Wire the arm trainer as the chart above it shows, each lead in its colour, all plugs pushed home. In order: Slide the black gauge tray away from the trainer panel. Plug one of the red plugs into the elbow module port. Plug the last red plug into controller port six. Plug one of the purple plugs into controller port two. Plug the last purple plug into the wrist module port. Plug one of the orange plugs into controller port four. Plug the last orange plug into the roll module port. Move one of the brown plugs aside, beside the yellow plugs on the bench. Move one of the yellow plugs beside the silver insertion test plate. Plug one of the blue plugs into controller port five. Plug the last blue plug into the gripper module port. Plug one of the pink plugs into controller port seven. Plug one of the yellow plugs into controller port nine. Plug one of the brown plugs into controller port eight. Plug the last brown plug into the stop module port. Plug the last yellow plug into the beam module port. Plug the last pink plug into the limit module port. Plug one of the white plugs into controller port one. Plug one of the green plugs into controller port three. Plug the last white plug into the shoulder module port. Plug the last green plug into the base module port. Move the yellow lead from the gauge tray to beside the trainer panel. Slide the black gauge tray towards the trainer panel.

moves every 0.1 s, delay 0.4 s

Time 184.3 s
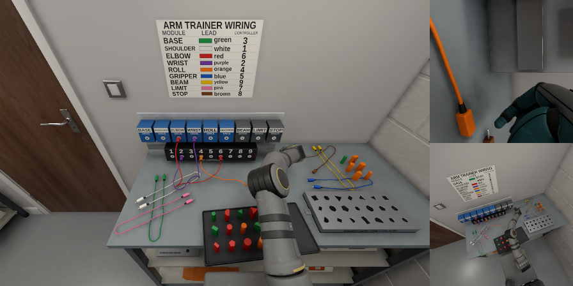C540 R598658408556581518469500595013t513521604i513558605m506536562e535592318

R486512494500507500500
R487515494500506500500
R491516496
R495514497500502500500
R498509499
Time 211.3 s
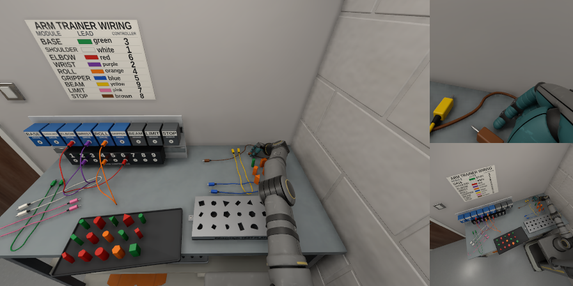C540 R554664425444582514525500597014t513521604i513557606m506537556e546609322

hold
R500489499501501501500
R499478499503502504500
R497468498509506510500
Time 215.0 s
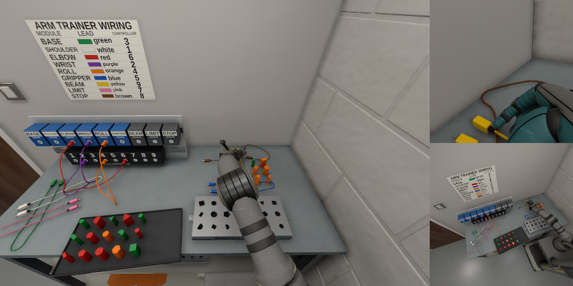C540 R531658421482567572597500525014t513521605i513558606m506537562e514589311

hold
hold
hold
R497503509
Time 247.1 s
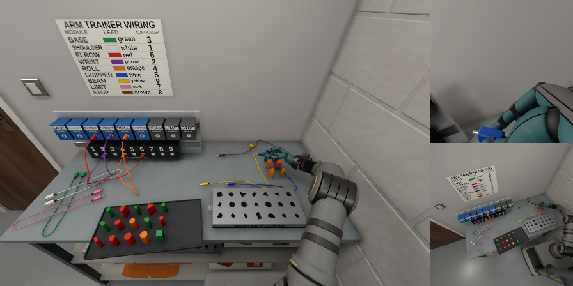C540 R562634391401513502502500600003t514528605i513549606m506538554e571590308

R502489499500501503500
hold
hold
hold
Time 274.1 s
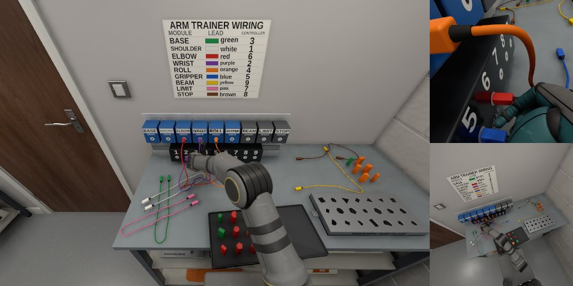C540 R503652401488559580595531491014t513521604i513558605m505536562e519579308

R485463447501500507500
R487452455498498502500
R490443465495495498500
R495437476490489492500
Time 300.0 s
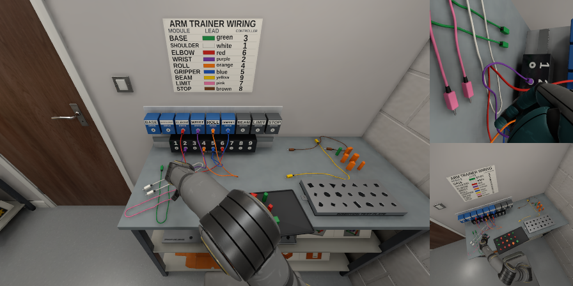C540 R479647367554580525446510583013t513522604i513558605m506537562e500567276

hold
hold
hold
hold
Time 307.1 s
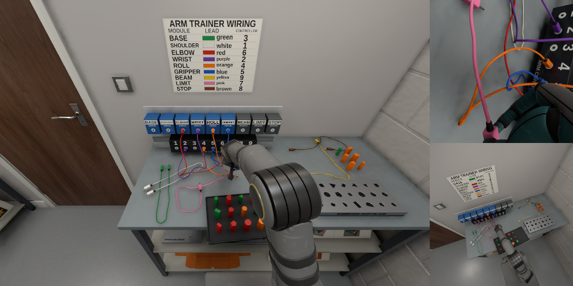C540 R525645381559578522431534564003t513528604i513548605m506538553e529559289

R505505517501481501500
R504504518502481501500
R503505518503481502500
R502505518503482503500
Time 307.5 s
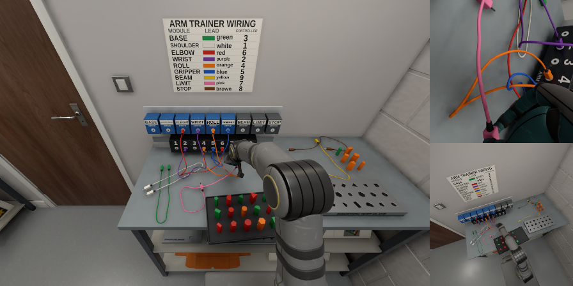C540 R527646386554578533420534550003t513528604i513548605m506538553e534560292

R501505517504483505500
R500506517504483507500
R499506517505484509500
R498506518505485511500
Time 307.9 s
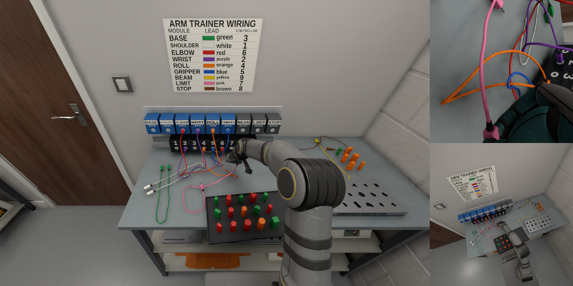C540 R528647392545577545411533532003t513528604i513548605m506538553e543564297

R498505519505486513500
R497505521504488514500
R496505525504489515500
R495505528503492514500
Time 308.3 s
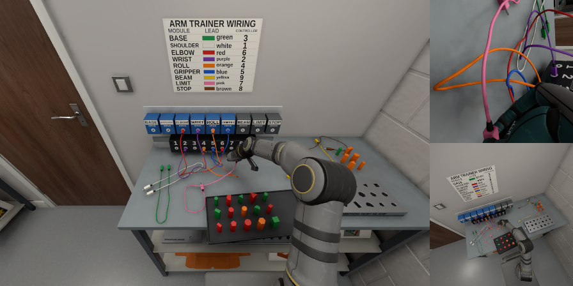C540 R527649398528578557404524514003t513528604i513548605m506538553e557572303

R495505529502494511500
R497503524501497508500
R498502515
hold
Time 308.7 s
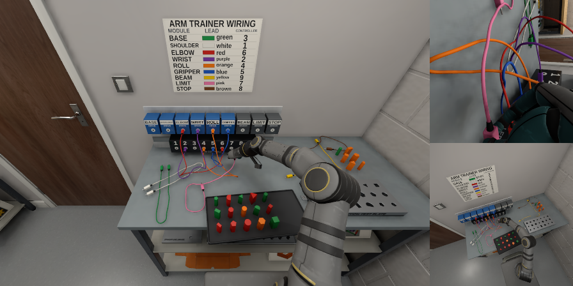C540 R525651406507578563400509501003t513528604i513548605m506538553e566584308

hold
hold
hold
hold
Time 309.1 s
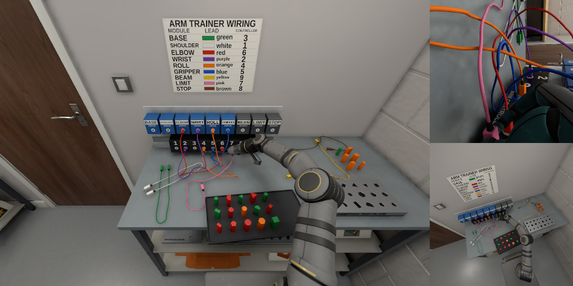C540 R524652413498577564400500497003t513528604i513548605m506538553e565592312

R500499500
R499499499t501513496i502490497
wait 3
R501500502499499500500t500511496i501487495
R501500504499497500500
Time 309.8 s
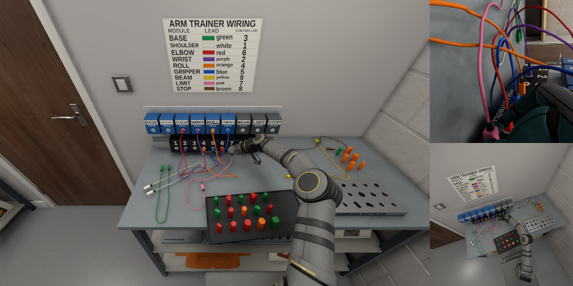C540 R524652413498577564400500497002t513528604i514549605m506538553e565592313

R501500506499496500500
R501500507499496500500
R501499507499497500500
R500499506
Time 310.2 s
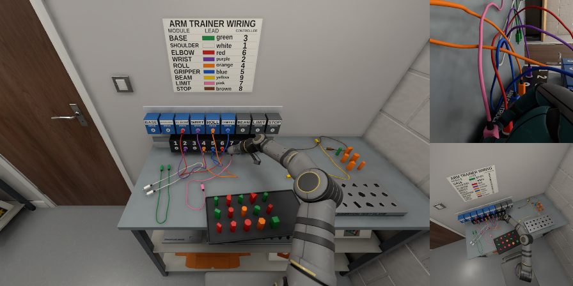C540 R524652413498577564400500497002t513529604i513550605m506538553e564593313

R500499506
R500499506
hold
hold
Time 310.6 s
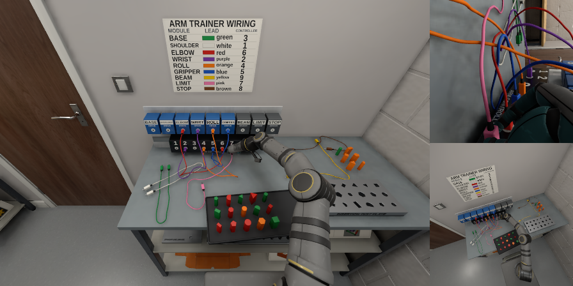C540 R524652415495578562400500493002t513529604i513549605m506538553e562596315

hold
hold
R502500502t500517493i503482492
R504500502t500520491i504478490
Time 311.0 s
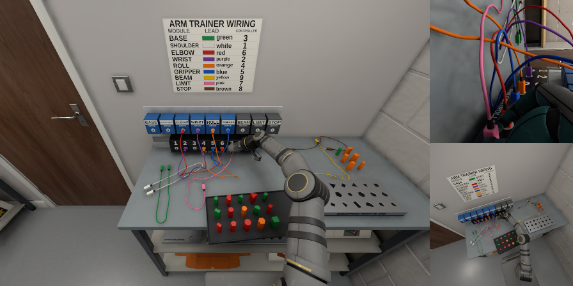C540 R523652417495578562400500492002t514529604i513549605m506538553e561597317

R504500504t500521491i504477489
R503500506
R502500508
R502501509
R502501509
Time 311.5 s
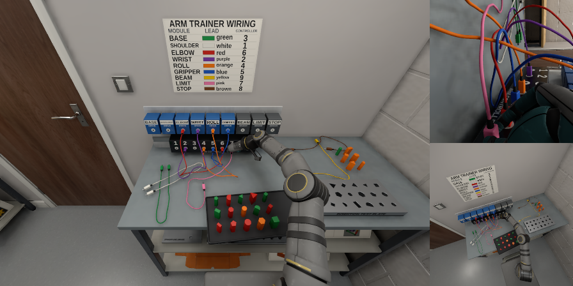C540 R524652417495578562400500492001t514530603i514549605m506538553e561598317

R503501510
R502501510
R502502510
hold
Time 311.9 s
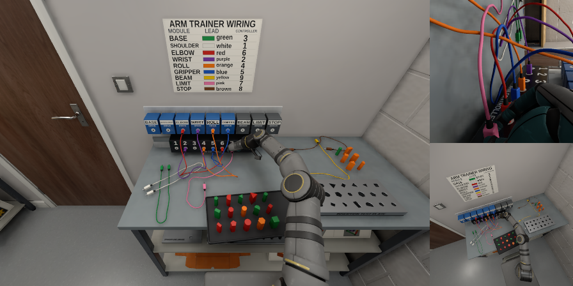C540 R524652419495578562400500492001t514530603i515549605m506538553e559600318

R503501507
hold
hold
R502501506t501520492
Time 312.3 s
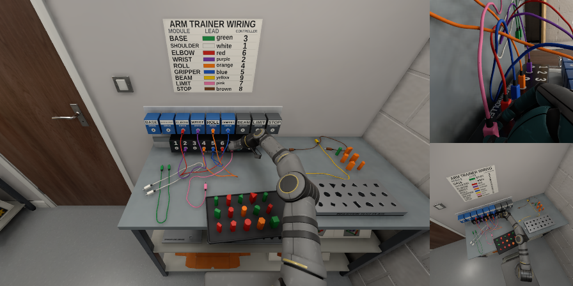C539 R524652420494578562400500492001t514530603i515550605m506538553e558602320

hold
hold
hold
hold
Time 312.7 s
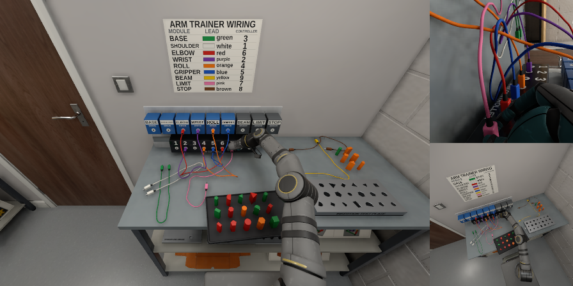C539 R525652421494578562400500492001t515531603i515550605m506538553e557602320

hold
hold
hold
hold
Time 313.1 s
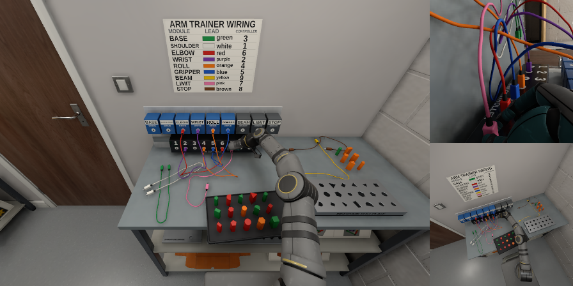C539 R524652421495578562400500492001t516531603i515550605m506538553e557602320

hold
hold
R501501503
R500500499
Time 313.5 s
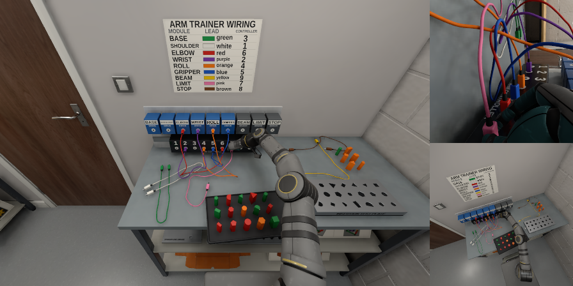C539 R524652421495578562400500492001t516531603i515550605m506538553e557602320

R500500498
R501500497
R501500498
hold
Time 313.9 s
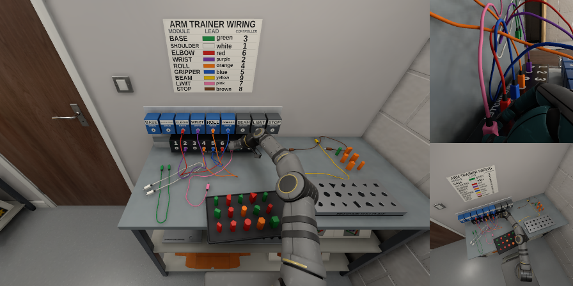C539 R524652420495578562400500492001t516531603i515550605m506538553e557602320

R501500500
R501500501
hold
hold
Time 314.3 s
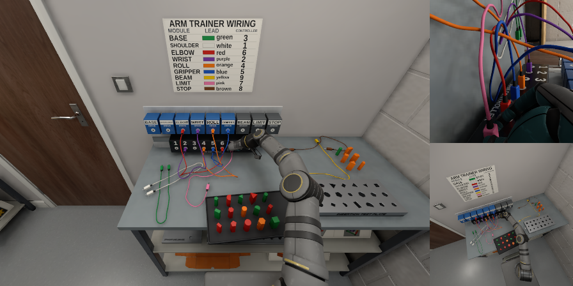C540 R524652419495578562400500492001t514530604i515550605m506538553e559600318

R501500501
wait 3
Rt501511496i501487495
Rt501500500i500499500
Rt500499500i500501500
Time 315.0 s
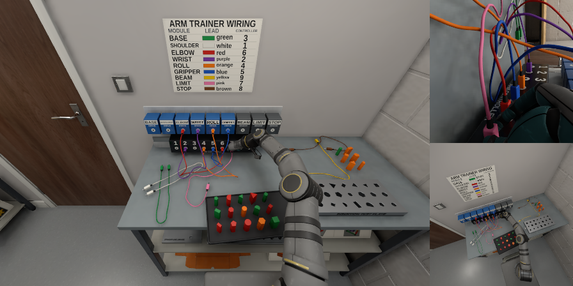C540 R524652419495578562400500492001t514530604i515550606m506538553e559600318

Rt500498500i500501500
R500500501t500498500i500501500
Rt500497500i500502500
Rt499494500i499505499m500499503
Rm500500505
Rt499496501m500500505
Ri499501500m500500505
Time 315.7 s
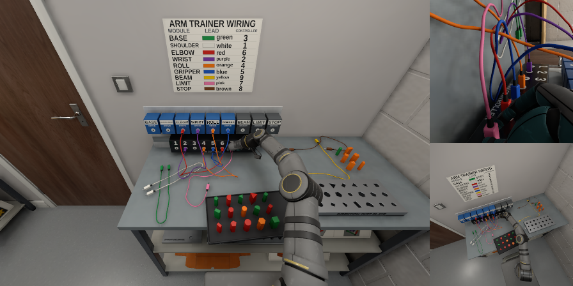C540 R524652419495578562400500492005t514528604i514553606m506538553e559600318

Rm500499504
Rm499499504
Rt500499500
hold
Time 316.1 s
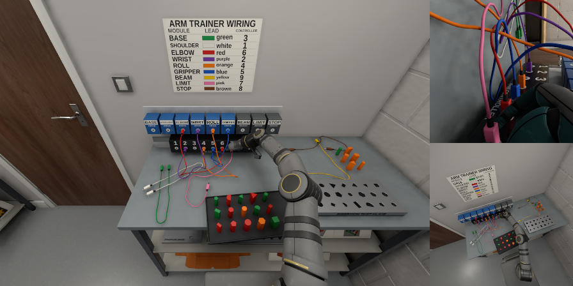C540 R524652420495578562400500492013t513522604i514557605m506538558e559600318

hold
R501489494500501499500
R504479488499503497500
R514474481496511492500
R526477477491521487500
R533478475486531488500
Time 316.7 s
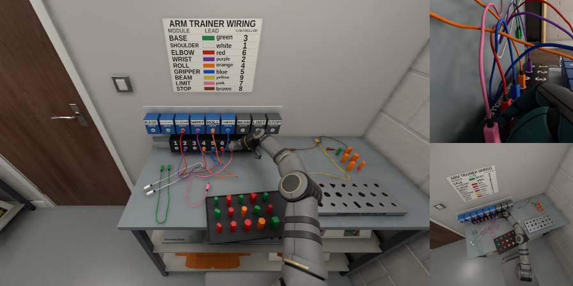C540 R524652420495578562400500492013t513521605i513557605m505536562e559600318

R535477474483537494500
R532474473482540501500
R528473473482541506500
R524471473482542510500
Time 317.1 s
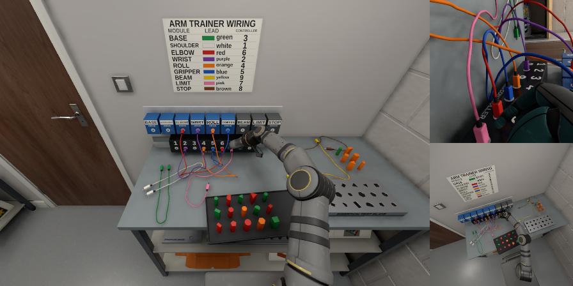C540 R529645414511581557401509506014t513521605i513557605m505536562e559584311

R521471474483541512500
R517471475485539514500
R514473477487536514500
R510477481490529513500
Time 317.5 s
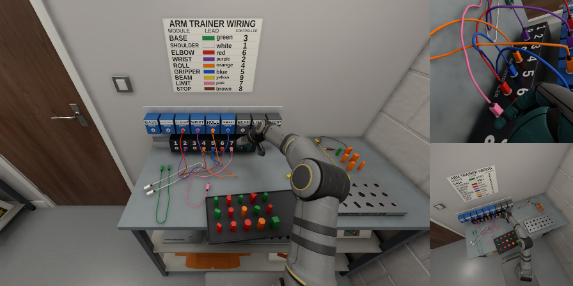C540 R540637404530590531412513546014t513521605i513557605m505536562e553571303

R507483485493522510500
R504490491496513507500
hold
hold
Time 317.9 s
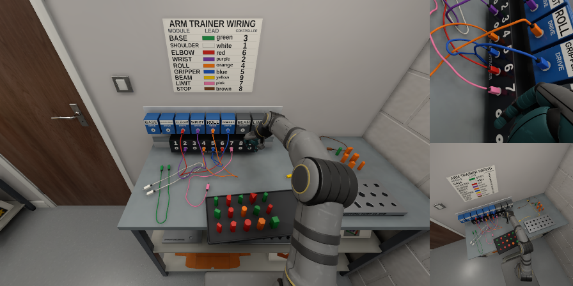C540 R545629396524597506434512574014t513521605i513557605m505536562e551566299

hold
hold
B502494500
B505484500
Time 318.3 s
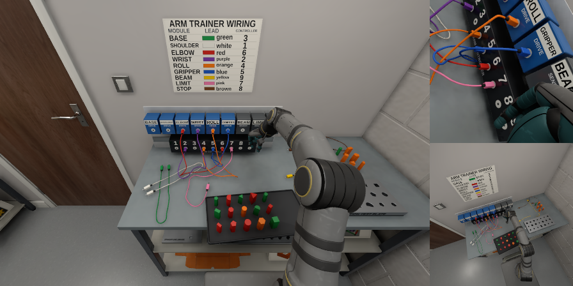C540 R546625392515599496449511585014t513521605i513557605m505536562e550564296

B509472500
B512461500
B515451500
B518443499
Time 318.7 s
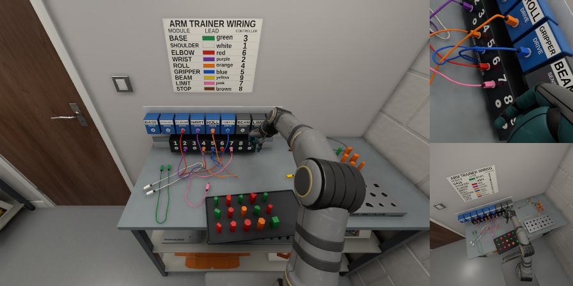C540 R547625392515599496449511585014t513521605i513557605m505536562e551564296

B520437499
R501500501 B521434499
B521432500
B521433500
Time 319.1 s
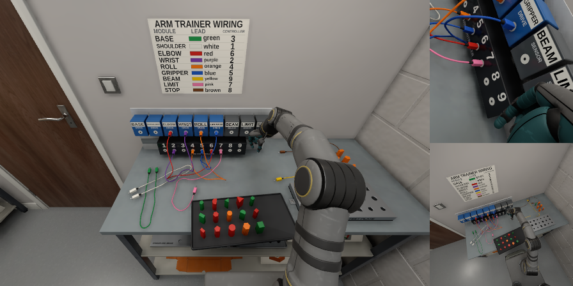C540 R547625392515599496449511585014t513521605i513557605m505536562e548564295

B520437500
B518443499
B515450499
B513459500
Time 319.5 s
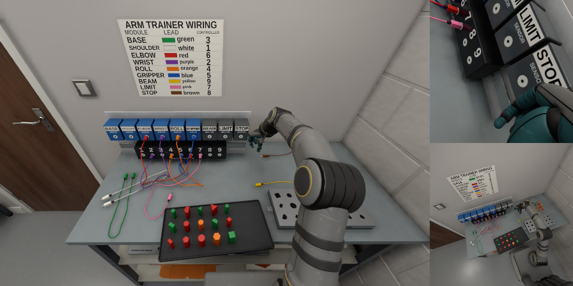C540 R546625392515599496449511585014t513521605i513557605m505536562e547564295

B509470500
B506483500
hold
hold
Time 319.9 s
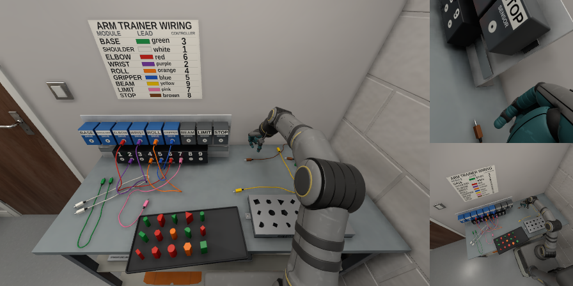C540 R546625392514599496449511585014t513521605i513557605m505536562e547564295

hold
hold
hold
hold
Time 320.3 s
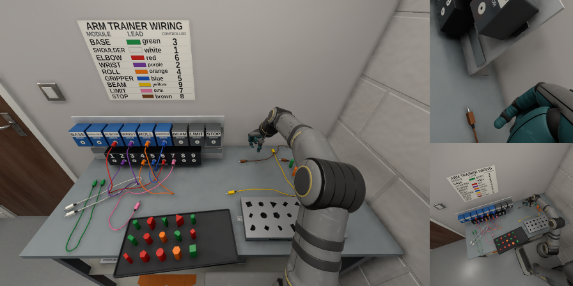C540 R546625392515599496449511585014t513521605i513557605m505536562e550564296

R502500506499506503500
R505501512497513506500
R510502521496523510500
R513503527495531514500
R517504530496537517500
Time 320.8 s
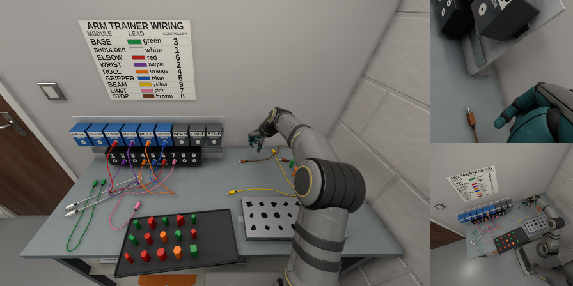C540 R546625392515599496449511585014t513521605i513557605m505536562e550564296

R519506530498540520500
R521508529501541521500
R523509526504542521500
R524511521506542520500
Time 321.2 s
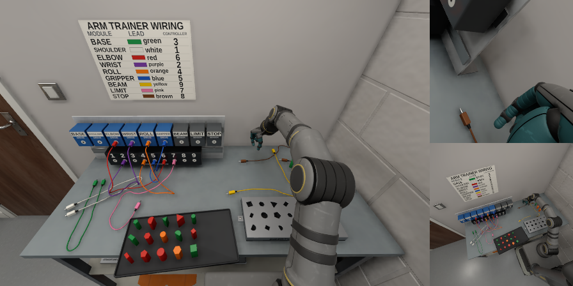C540 R548626397504599490467511594014t513521605i513557605m505536562e550568301

R525512516509541520500
R527513510512541519500
R529514504516540518500
R531516499520539516500
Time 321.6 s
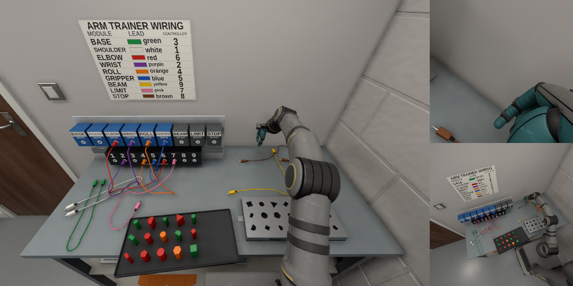C540 R555628407474596496515509598014t513521605i513557605m505536562e552574306

R533519495524537514500
R536523493528536510500
R538526492529536506500
R538531494526538501500
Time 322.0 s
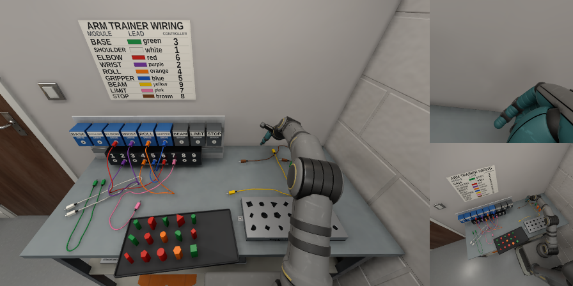C540 R562632412459589520552505586014t513521605i513557605m505536562e552572304

R535535497521540499500
R528540505512540502500
R521542512504538508500
R513538516499531512500
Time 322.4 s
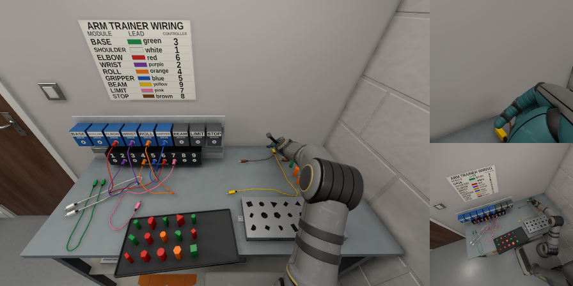C540 R575640411467569565585491552014t513521605i513557605m505536562e559571300

R507530515497522512500
R503518511498513508500
hold
hold
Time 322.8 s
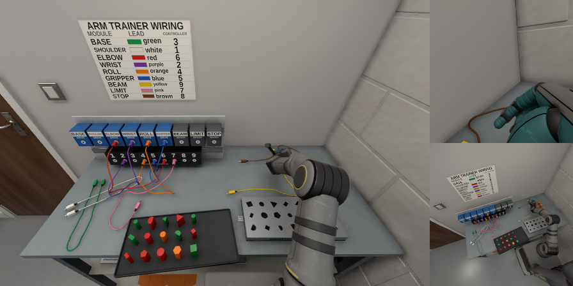C540 R585652413497558581599491510014t513521605i513557605m505536562e556582311

hold
hold
R499501510500498500500
R497503520500496500500
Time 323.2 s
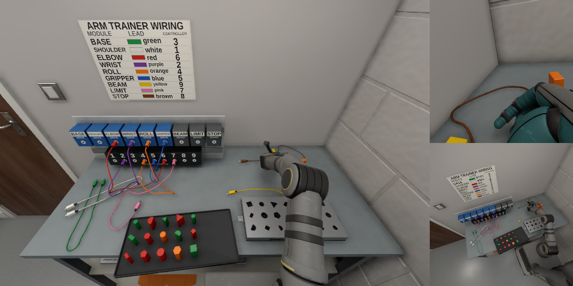C540 R587658416505560580600500494014t513521605i513557605m505536562e555588314

R496504530500495500500
R496505533500494500500
R496506532500494500500
R496507529500495500500
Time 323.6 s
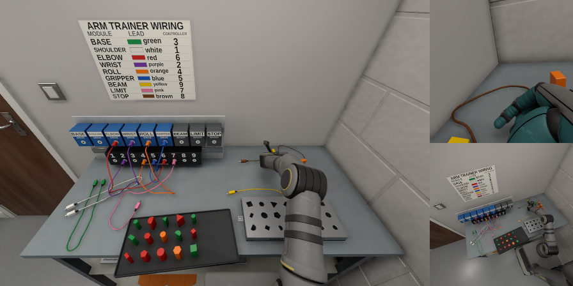C540 R586658418504560580600500495014t513521605i513557605m505536562e555588315

R497508520
R498508510
R497506503501499500500
R494503500
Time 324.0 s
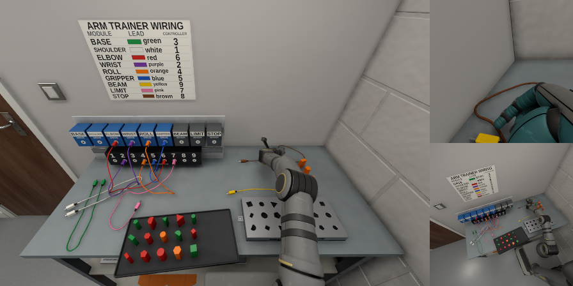C540 R585660428499561580600500501014t513521605i513557605m505536562e555597318

R490503500
R489501499
R490497498
R494492495i499499500
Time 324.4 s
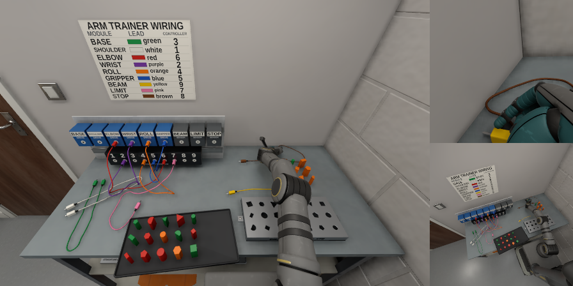C540 R584663432497560580600500504014t513521605i513558605m505536562e554605320

R498490487
R503490477
R506492468
R507494465
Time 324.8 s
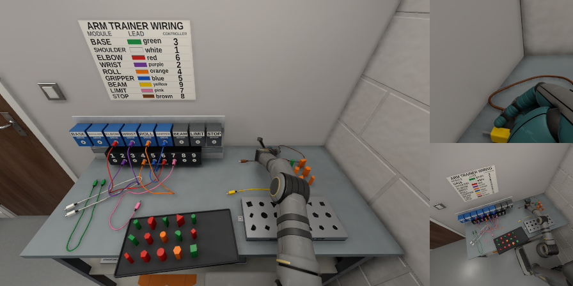C540 R581663431497560580600500504014t513521605i513558605m505536562e553604320

R508495466
R506496470
R504497479
hold
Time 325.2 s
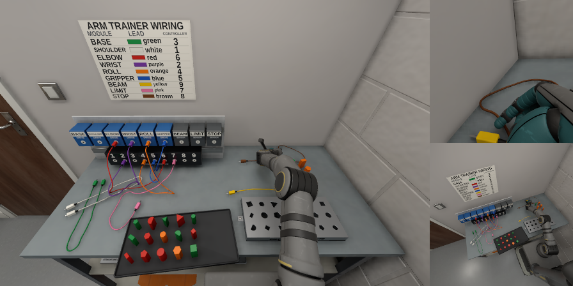C540 R582659423497560580600500504014t513521605i512558605m505536562e554592316

hold
hold
hold
R500501509500499500500
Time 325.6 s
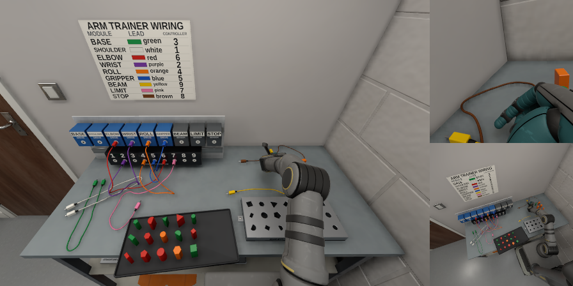C540 R583658415497560580600500504014t513521605i512558605m505536562e555585313

R500503519
R500506529500498500500
R500508533500498500500
R500510530500497500500
R499512524
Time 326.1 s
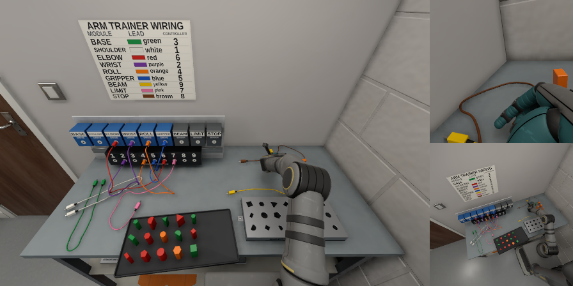C540 R583659417497560580600500504014t513521605i512558605m505536562e555586314

R499513516
R499512510
R500509505
hold
